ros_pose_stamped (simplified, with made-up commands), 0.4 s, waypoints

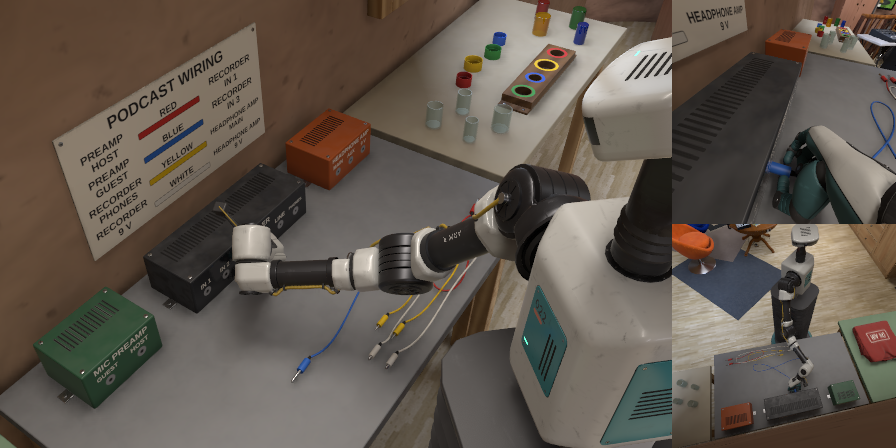R 415 -631 34, 40 -23 -89, -72 -68 -15, 8, tips 15 31 106, 18 63 108, 6 44 63, -10 43 56, -22 41 51. Base. Camera 380 432 1106, -11 -73 -67, -99 15 0
pose: {position: {x: 0.4149, y: -0.6307, z: 0.0339}, orientation: {x: 0.884, y: -0.401, z: 0.238, w: 0.024}}
gripper: {position: 0.0081}
thumb: {thumb_x: 0.0151, thumb_y: 0.0305, thumb_z: 0.1057}
index: {index_x: 0.0180, index_y: 0.0627, index_z: 0.1081}
middle: {middle_x: 0.0061, middle_y: 0.0445, middle_z: 0.0634}
ring: {ring_x: -0.0103, ring_y: 0.0430, ring_z: 0.0561}
little: {little_x: -0.0217, little_y: 0.0413, little_z: 0.0508}
base: {forward: 0.0000, left: 0.0000, turn_left: 0.000}

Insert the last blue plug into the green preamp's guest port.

pose: {position: {x: 0.3815, y: -0.5911, z: 0.0725}, orientation: {x: 0.904, y: -0.353, z: 0.241, w: 0.016}}
gripper: {position: 0.0124}
thumb: {thumb_x: 0.0171, thumb_y: 0.0275, thumb_z: 0.1067}
index: {index_x: 0.0170, index_y: 0.0668, index_z: 0.1076}
middle: {middle_x: 0.0061, middle_y: 0.0433, middle_z: 0.0730}
ring: {ring_x: -0.0103, ring_y: 0.0397, ring_z: 0.0633}
little: {little_x: -0.0209, little_y: 0.0388, little_z: 0.0583}
base: {forward: -0.0001, left: 0.0001, turn_left: 0.000}
